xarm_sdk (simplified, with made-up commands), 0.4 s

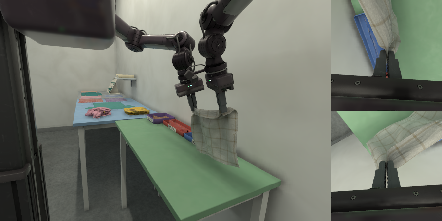R 491 -53 258, 33 -1 -94, 32 94 10, 3. L 493 119 226, 34 0 -94, -89 31 -32, 3. Base. Camera 70 -486 365, 42 88 -21, 91 -42 3
right.set_servo_cartesian([491.2, -52.6, 257.7, 173.7, 18.3, 159.3])
right.set_gripper_position(22)
left.set_servo_cartesian([492.7, 119.1, 225.5, -161.2, 6.1, -107.3])
left.set_gripper_position(23)
base.move(0.0, 0.0, 0.0)

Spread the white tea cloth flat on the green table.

right.set_servo_cartesian([491.8, -53.1, 258.7, 173.4, 18.7, 159.0])
right.set_gripper_position(40)
left.set_servo_cartesian([492.8, 119.5, 225.9, -161.0, 6.0, -107.0])
left.set_gripper_position(37)
base.move(-0.1, 0.2, 0.0)
